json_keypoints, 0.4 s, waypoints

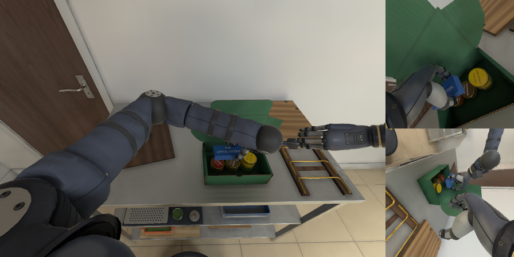R 608 -188 192, 56 35 -75, -53 85 0, 68, tips 15 5 124, 21 88 125, 4 88 125, -12 89 122, -28 91 109. L 519 41 112, -8 16 -98, -89 -45 0, 44, tips 15 -17 124, 23 -76 125, 6 -76 125, -10 -43 56, -22 -42 51. Base. Head 26 46. Camera 123 34 609, 63 30 -72, 43 -90 0
{"right": {"points": [540.6, -231.0, 281.2, 631.6, -225.7, 191.6, 585.2, -151.2, 191.9], "thumb": [15.1, 5.3, 124.5], "index": [21.0, 88.0, 125.4], "middle": [4.1, 88.3, 125.4], "ring": [-12.4, 88.9, 121.7], "little": [-27.8, 90.7, 108.7]}, "left": {"points": [528.4, 22.6, 229.9, 490.7, 27.1, 111.6, 547.9, 55.8, 111.8], "thumb": [14.9, -17.4, 124.2], "index": [23.3, -76.4, 125.2], "middle": [6.1, -76.4, 125.2], "ring": [-9.7, -42.6, 55.9], "little": [-21.8, -41.8, 50.9]}, "base": [0.0, 0.0, 0.000], "head": [0.446, 0.799]}

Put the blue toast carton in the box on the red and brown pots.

{"right": {"points": [537.1, -238.7, 281.5, 628.3, -235.1, 191.9, 582.9, -159.5, 192.2], "thumb": [15.1, 5.7, 124.5], "index": [21.0, 88.2, 125.4], "middle": [4.0, 89.0, 125.3], "ring": [-12.5, 89.5, 121.7], "little": [-27.5, 90.2, 108.4]}, "left": {"points": [528.7, 15.9, 229.4, 497.8, 24.2, 111.2, 541.9, 45.5, 111.2], "thumb": [16.1, -38.8, 119.3], "index": [22.3, -65.5, 123.3], "middle": [5.8, -65.6, 122.3], "ring": [-10.1, -42.2, 56.0], "little": [-21.5, -41.8, 50.8]}, "base": [0.0, 0.0, 0.026]}
